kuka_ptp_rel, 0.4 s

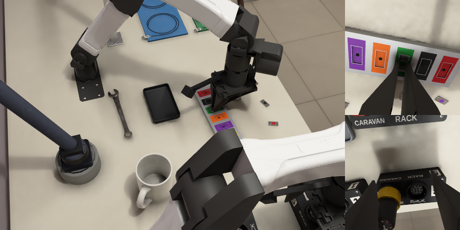R joints 1 27 72 83 90 0, 397 -296 121, -3 0 -100, -2 100 0, 75. L joints 33 36 80 64 90 37, 370 67 24, 1 0 -100, -6 100 0, 11. Camera 100 -478 802, 16 57 -81, 96 -28 0

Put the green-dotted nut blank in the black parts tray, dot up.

L: PTP_REL {A1 0.02, A2 0.00, A3 -2.90, A4 3.67, A5 0.00, A6 0.00}
L: GRIP(0.7)
